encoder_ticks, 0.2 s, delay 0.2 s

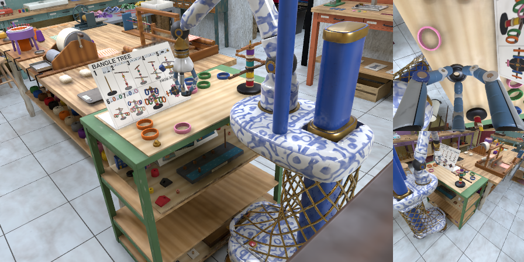R joints 5 22 38 117 -18 46 91, 414 183 996, 1 1 -100, 67 -75 0, 28, tips 0 -22 146, 17 7 147, -23 13 147. Torso joints 577. Base. Camera -629 960 1560, 67 -53 -51, -65 -76 -7
2102,2293,2475,3375,1846,2577,3086,28,0,-22,146,17,7,147,-23,13,147,577,0,0,2048

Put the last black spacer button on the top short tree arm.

2270,2157,2476,3402,1966,2653,2866,13,0,-14,143,5,2,141,-10,6,142,577,0,0,2048
